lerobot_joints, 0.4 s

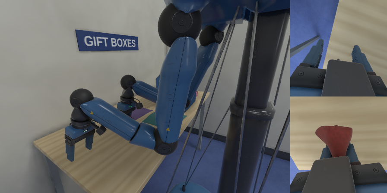R joints -50 19 102 -1 -113 46, 386 149 117, 10 11 -99, 8 -99 -10, 29. L joints 28 0 125 -1 -113 -23, 402 393 109, 19 12 -98, 12 -99 -10, 70. Torso joints 672. Base. Camera -75 598 471, 56 -77 -31, -82 -58 -4
{"right_j1.pos": -50.3, "right_j2.pos": 18.9, "right_j3.pos": 102.2, "right_j4.pos": -0.6, "right_j5.pos": -112.8, "right_j6.pos": 45.9, "right_grip.pos": 30, "left_j1.pos": 28.5, "left_j2.pos": 0.2, "left_j3.pos": 125.1, "left_j4.pos": -0.7, "left_j5.pos": -112.5, "left_j6.pos": -22.7, "left_grip.pos": 75, "t1.pos": 672.1, "forward.pos": 0.0, "left.pos": 0.0, "turn_left.pos": 0.0}

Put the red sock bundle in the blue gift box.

{"right_j1.pos": -44.9, "right_j2.pos": 5.9, "right_j3.pos": 123.0, "right_j4.pos": -0.5, "right_j5.pos": -113.0, "right_j6.pos": 41.9, "right_grip.pos": 28, "left_j1.pos": 24.0, "left_j2.pos": -2.2, "left_j3.pos": 127.5, "left_j4.pos": 0.1, "left_j5.pos": -112.6, "left_j6.pos": -21.9, "left_grip.pos": 75, "t1.pos": 672.1, "forward.pos": 0.0, "left.pos": -0.1, "turn_left.pos": 0.0}
